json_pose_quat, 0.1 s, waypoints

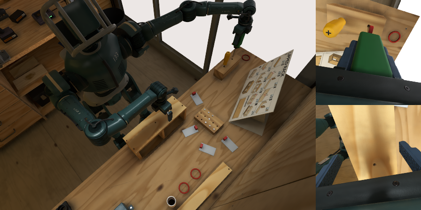R 372 91 195, 0 1 -100, 100 0 0, 110. L 369 721 235, 1 0 -100, -3 100 0, 42. Base. Camera 767 -203 1147, -40 28 -87, 68 73 -8
{"right": {"position": [0.372, 0.091, 0.195], "rotation": [0.004, -0.706, -0.708, -0.003], "gripper": 0.110}, "left": {"position": [0.369, 0.721, 0.235], "rotation": [0.005, -0.013, 1.000, 0.000], "gripper": 0.042}, "base": [0.000, 0.000, 0.000]}

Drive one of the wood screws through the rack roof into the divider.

{"right": {"position": [0.372, 0.090, 0.194], "rotation": [0.005, -0.706, -0.708, -0.003]}, "left": {"position": [0.370, 0.721, 0.242], "rotation": [0.007, -0.010, 1.000, -0.002], "gripper": 0.032}}
